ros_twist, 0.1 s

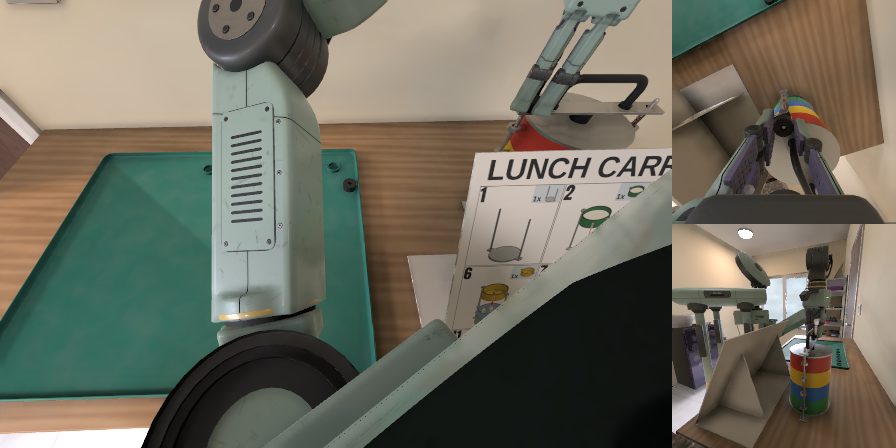R 370 -439 234, 0 0 -100, 59 -81 0, 25. Base. Head -33 55. Camera 217 -39 437, 48 -31 -82, -54 -84 0

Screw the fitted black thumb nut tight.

twist: {linear: {x: 0.004, y: 0.005, z: -0.001}, angular: {x: -0.03, y: -0.03, z: -2.06}}
gripper: {position: 0.017}
cmd_vel: {linear: {x: 0.000, y: 0.000}, angular: {z: 0.00}}
head: {pan: 0.00, tilt: 0.00}
